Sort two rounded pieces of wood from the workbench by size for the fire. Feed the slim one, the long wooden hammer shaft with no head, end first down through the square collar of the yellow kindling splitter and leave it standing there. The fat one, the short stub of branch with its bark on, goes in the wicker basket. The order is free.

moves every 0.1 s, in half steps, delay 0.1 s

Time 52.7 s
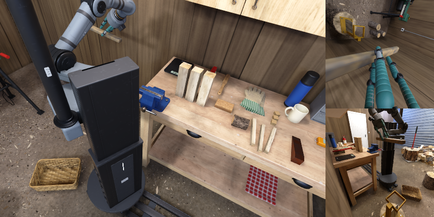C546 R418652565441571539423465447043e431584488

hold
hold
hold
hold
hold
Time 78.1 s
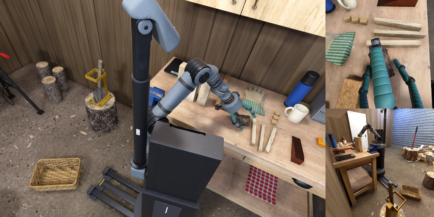C546 R640708440570571494528465411094e549618422

R500500500500500500460
R498500499500500500460
R500500500500500500490
R500500500500500500490
R500500500500500500490
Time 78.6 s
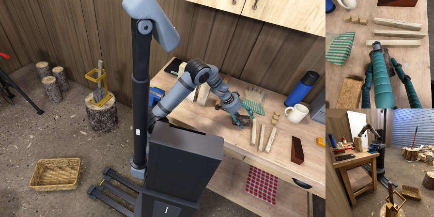C546 R640708440570571494528465411078e549618422

hold
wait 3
R500484500
R500464500
R496442505
R491424508498498499500
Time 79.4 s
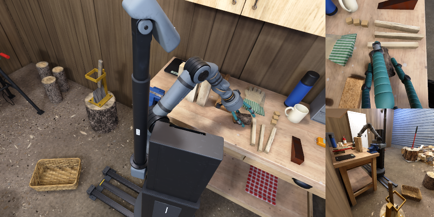C546 R640701440570571494528465411078e546613422

R480414517498494499500
R469410526500490500500
R458408535500484500500
R449408543500482500500
R443408546500480500500
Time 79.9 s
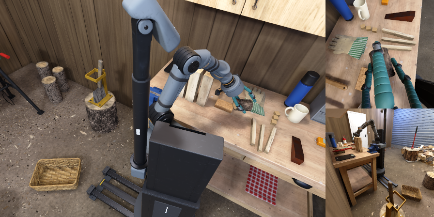C546 R630677448571570502537464414078e532603418

R442408548499480502500
R443410546499480502500
R443410546500480500500
R442406548501478498500
R443410546500480500500
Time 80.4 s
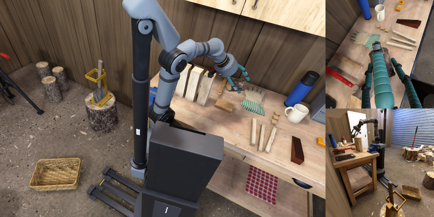C546 R615652461569570515553464423078e519600412

R450422541502482501500
R461436535502486501500
R472454526500490500500
R480468517500492500500
R489482509
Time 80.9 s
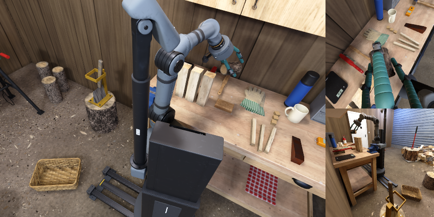C546 R605637469567571523562464430078e517600411

hold
hold
hold
B500501502
B500502506
B501504513
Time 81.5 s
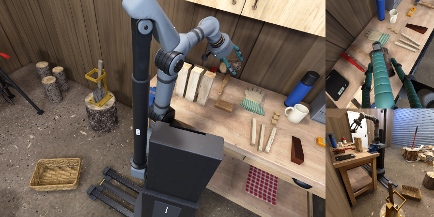C546 R605636470566571524563465430078e517600411

B502506521
B502508529
B502511535
B504513541
B506515547
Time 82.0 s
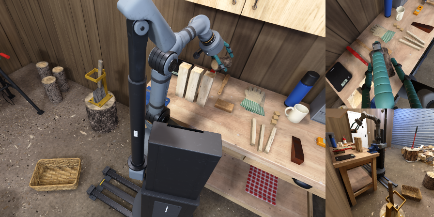C546 R590636477564571530569465437078e507600410

B506517554
B507519560
B509520564
B512522568
B514523572
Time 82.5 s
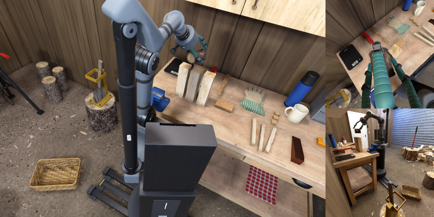C546 R555636492556571543581465454078e488600408

B516524576
B518524578
B521525582
B523525584
B524523584
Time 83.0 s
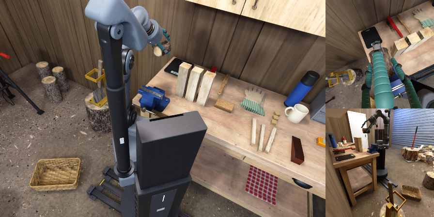C546 R504636503540571558591465480078e465600403

B526521584
B528520585
B528518583
B528515580
B528512578
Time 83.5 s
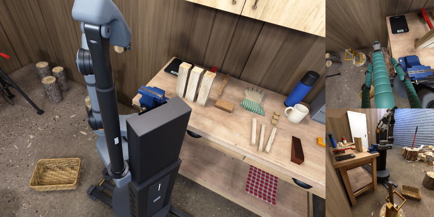C546 R455636503523571567593464506078e447600398

B527510576
B526509574
B525507570
B523504564
B521503560
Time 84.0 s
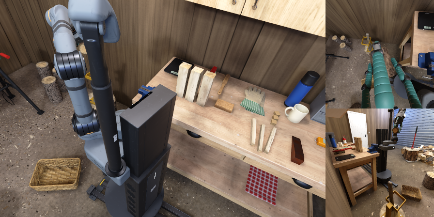C546 R406636492501571571587464534078e431600390

B519502555
B516501548
B514500542
B511499536
B509500530
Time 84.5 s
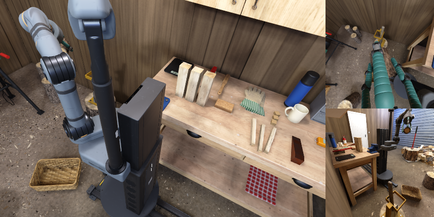C546 R382636481488571570579464550078e425600385

B507500523
B505499515
B503500508
hold
hold
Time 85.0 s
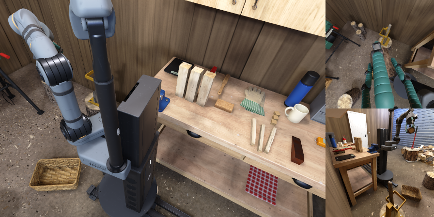C546 R374636477483571568576465555078e424600383

hold
R502500501
hold
hold
hold
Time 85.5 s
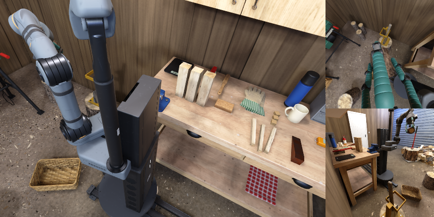C546 R374636476483571568576465555078e424600383

hold
R500502500
R500508500e500510500
R500516500e500518500
R500522500e500524500
R500528500e500530500
R501534498e500536500
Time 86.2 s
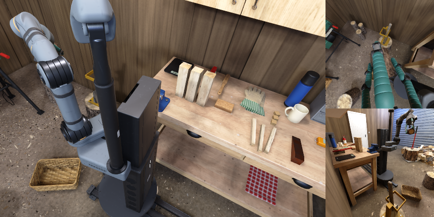C546 R374640476483571568576465555078e424605383

R501540498e500540500
R500544500e501542498
R500550500e501542498
R500552500e501542498
R500542500e500542500
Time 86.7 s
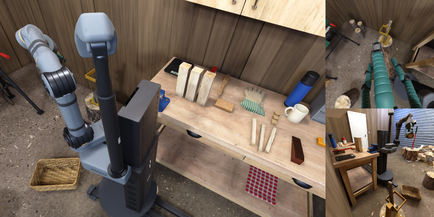C546 R374653476483571568575465555078e424616383

R501540498e500542500
R500540500e500542500
R500540500e500542500
R500542500e500542500
R500538500e500540500
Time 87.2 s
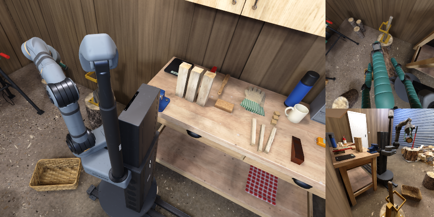C546 R374664476483571568576465555078e424627383

R500540500e500540500
R501540498e500540500
R501538498e500540500
R500536500e500540500
R500542500e500540500
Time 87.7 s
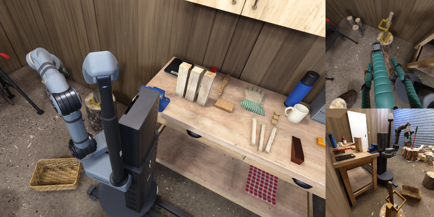C546 R374675476483571568576465555078e424638383

R500542500e500540500
R500540500e500540500
R500538500e500540500
R500538500e500540500
R500538500e500540500
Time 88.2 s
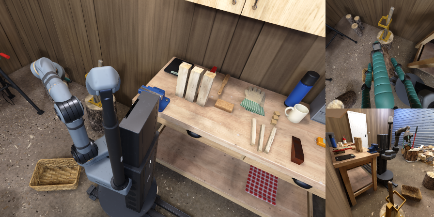C546 R374686476483571568576465555078e424649383

R500540500e500540500
R500540500e500540500
R501538498e500540500
R501538498e500542500
R500540500e500542500
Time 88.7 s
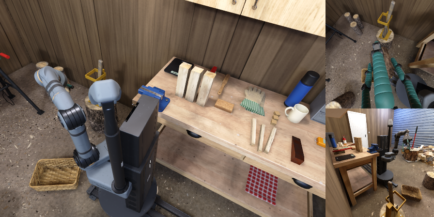C546 R374697476483571568576465555078e424660383

R500540500e499542502
R500540500e500542500
R500542500e500542500
R500544500e500542500
R500542500e500542500
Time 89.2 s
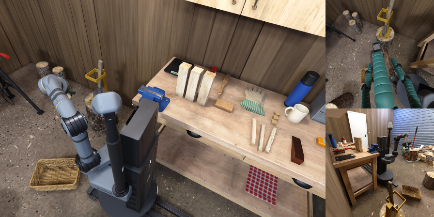C546 R374707476483571568576465555078e424669383

R500540500e500542500
R500540500e500542500
R501538498e500542500
R501540498e500542500
R500540500e500542500
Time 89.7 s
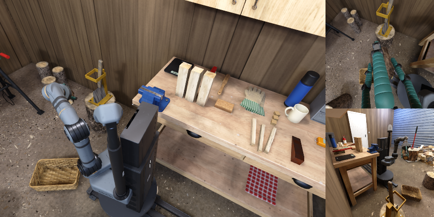C546 R374720476483571568576465555078e424683383

R500542500e500542500
R500542500e500542500
R500540500e500540500
R500536500e499540502
R500530500e499542502
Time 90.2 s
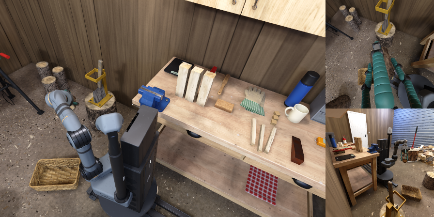C546 R374730476483571568576465555078e424692383

R500524500e499534502
R500518500e499522502
R500510500e500512500
hold
hold
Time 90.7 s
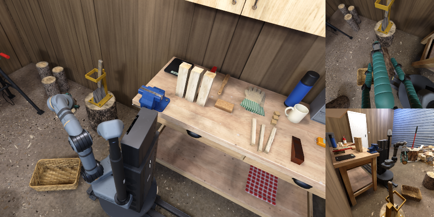C546 R374736476483571568576465555078e424700383

hold
R487526502500494500500
R472554507500488500500
R457582513500484500500
R447602515500478500500
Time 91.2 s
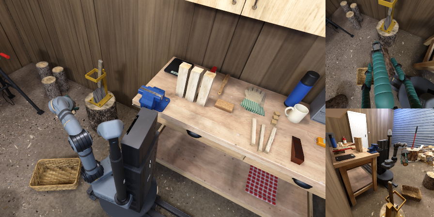C546 R369746478478571567571465561078e423700384

R440614514500474500500
R438616512500474500500
R440614508500474500500
R439616505500474503500
R439616500500476503500
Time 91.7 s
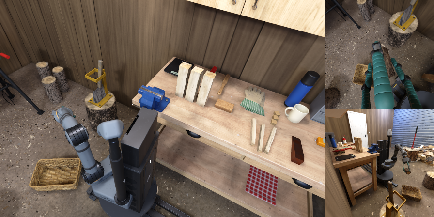C546 R353778482463571560555464575078e414703395

R439616497500476500500
R438616491500474500500
R438618486500474500500
R439616481500474500500
R440614477502474501500
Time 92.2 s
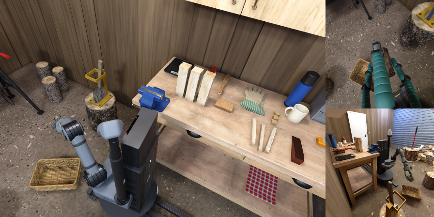C546 R336809480451571550536465586078e402717410

R442614473500474503500
R443612465500476500500
R442612457500476500500
R442610451500474500500
R444606445500476500500
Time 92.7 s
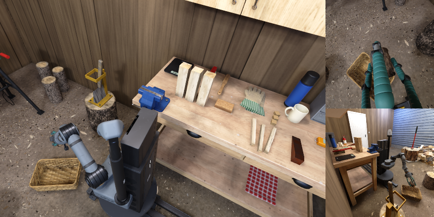C546 R321839470440571538516465592078e388738419

R445606441500476500500
R446604437502476501500
R449604439499478502500
R454604443499480502500
R457606449500480500500
